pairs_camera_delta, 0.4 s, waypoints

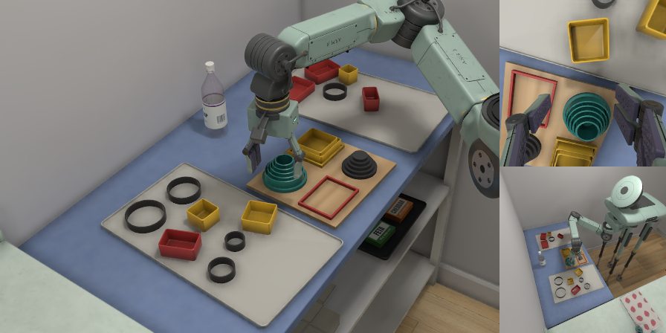R 51 -1 1254, 6 77 63, -92 -20 34, 79. Base. Camera 883, -6 -78 -62

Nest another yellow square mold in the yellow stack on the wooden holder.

position x=-33 y=+46 z=-36 rotation rx=-0.5 ry=-4.2 rz=-3.1 | base forward=+0 left=+0 turn_left=+0.0
